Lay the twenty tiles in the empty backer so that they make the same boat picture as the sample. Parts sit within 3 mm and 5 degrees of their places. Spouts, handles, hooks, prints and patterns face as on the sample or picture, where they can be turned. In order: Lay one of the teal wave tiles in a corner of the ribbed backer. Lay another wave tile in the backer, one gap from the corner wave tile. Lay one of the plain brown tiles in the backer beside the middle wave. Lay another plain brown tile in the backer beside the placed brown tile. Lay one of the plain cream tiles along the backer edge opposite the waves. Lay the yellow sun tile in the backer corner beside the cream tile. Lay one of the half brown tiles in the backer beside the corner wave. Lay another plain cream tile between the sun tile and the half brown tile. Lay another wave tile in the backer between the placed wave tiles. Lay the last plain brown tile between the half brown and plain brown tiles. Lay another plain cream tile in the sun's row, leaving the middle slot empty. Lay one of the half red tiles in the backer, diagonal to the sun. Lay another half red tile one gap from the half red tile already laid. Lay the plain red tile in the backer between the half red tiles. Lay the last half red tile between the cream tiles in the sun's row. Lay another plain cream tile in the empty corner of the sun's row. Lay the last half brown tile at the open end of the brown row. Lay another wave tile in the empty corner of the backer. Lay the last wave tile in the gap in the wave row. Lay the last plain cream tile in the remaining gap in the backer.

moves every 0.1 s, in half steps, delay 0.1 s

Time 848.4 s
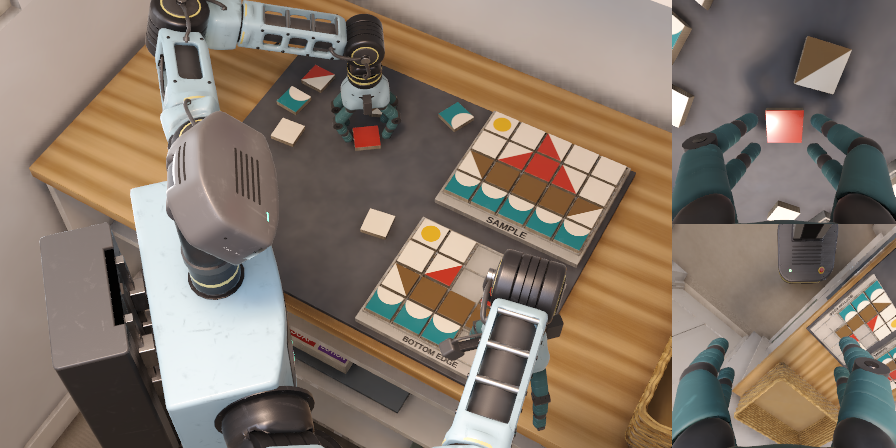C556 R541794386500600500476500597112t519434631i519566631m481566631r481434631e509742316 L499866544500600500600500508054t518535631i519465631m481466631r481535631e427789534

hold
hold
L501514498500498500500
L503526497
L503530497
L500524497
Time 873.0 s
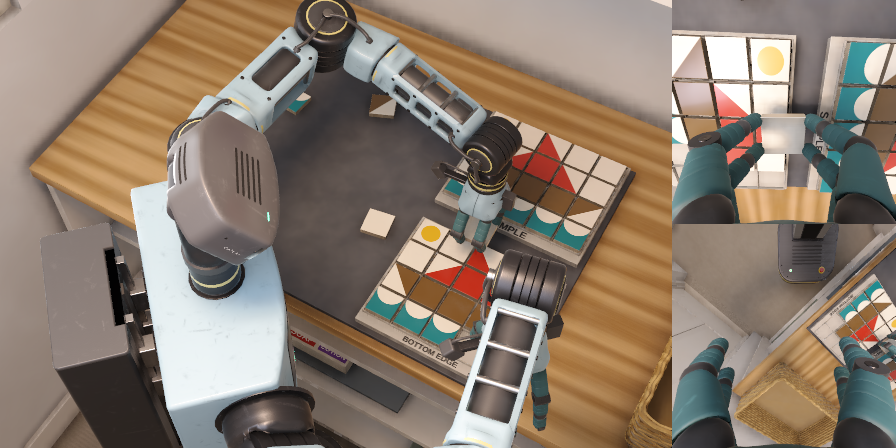C556 R541794386500600500476500597112t519434631i519566631m481566631r481434631e509742316 L547857480499600501550500586041t518528631i519470631m481471631r481528631e486784521

L599514414
L580516432498502496500
L560520449
L536524471
L519526487
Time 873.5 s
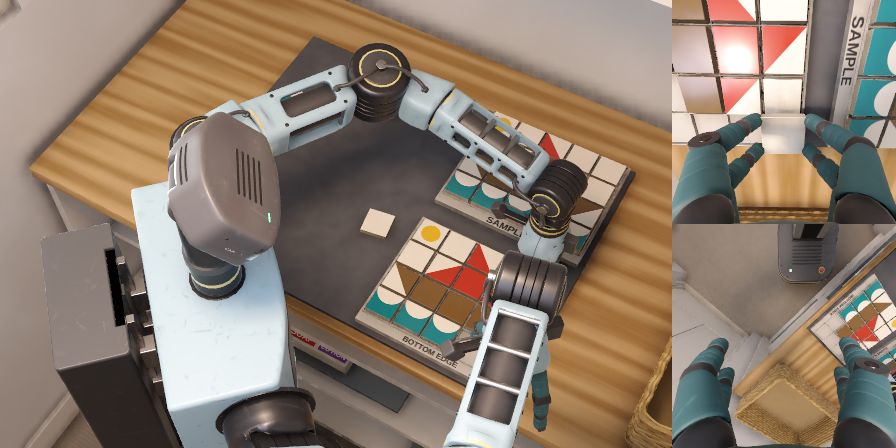C556 R541794385500600500476500597112t519434631i519566631m481566631r481434631e508742316 L568860462499600500552500585041t518528631i519470631m481471631r481528631e504789500

L507522498
L502516501
L499510502
hold
hold
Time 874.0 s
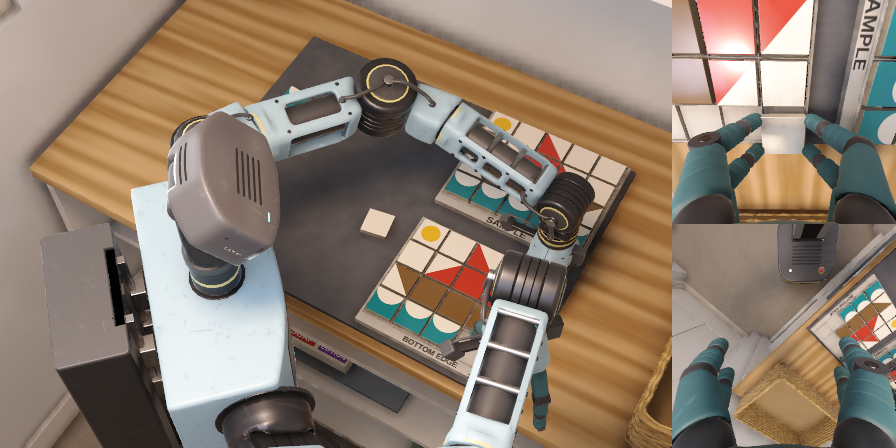C556 R541794385500600500476500597112t519434631i519566631m481566631r481434631e508742316 L570864461500600500552500585041t518528631i519470631m481471631r481528631e505791497

hold
hold
hold
L499500502
L497500503
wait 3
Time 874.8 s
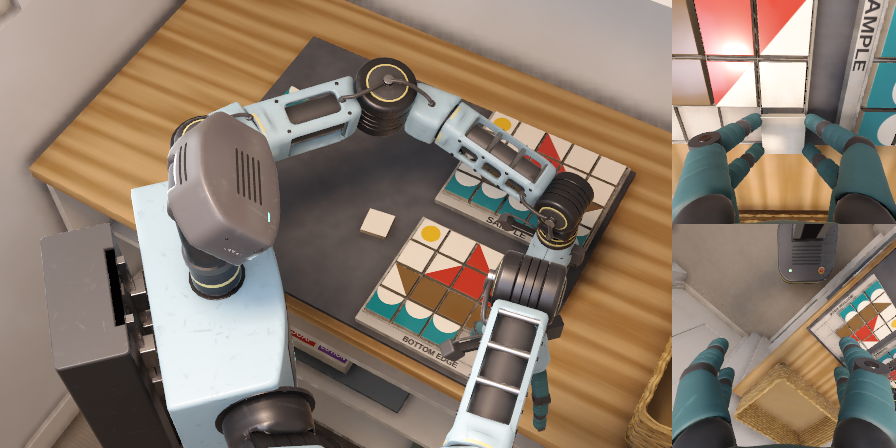C556 R541794385500600500476500597112t519434631i519566631m481566631r481434631e508742316 L570864461500600500552500585041t518528631i519470631m481471631r481528631e505791497

L497508500500502500500
L497516500
L497520500
L497518500
L497514500
L497510500t500491498i500515497m500515497r500485496
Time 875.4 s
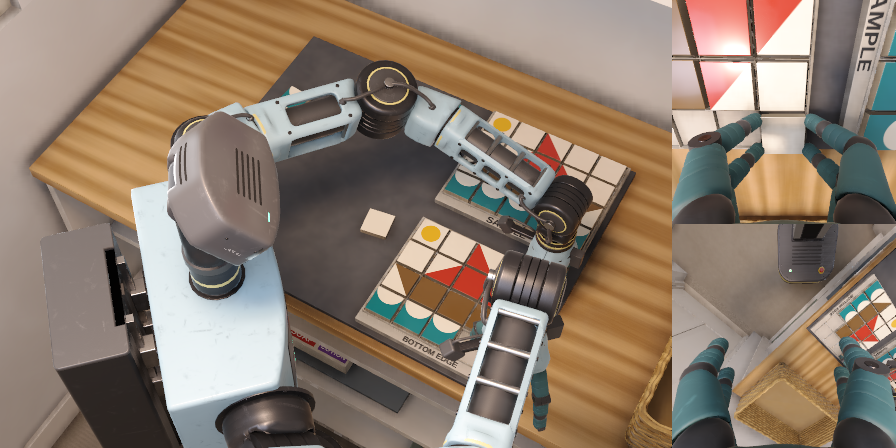C556 R541794385500600500476500597112t519434631i519566631m481566631r481434631e508742316 L570867461500600500553500585041t518528631i519470631m481471631r481528631e505792497

L497506500t500497499i500505499m500505499r500495499
Lt500501500i500499500m500499500r500501500
Lt500503500i500497500m500497500r500503500
Lt500505500i500495500m500495500r500505500
hold
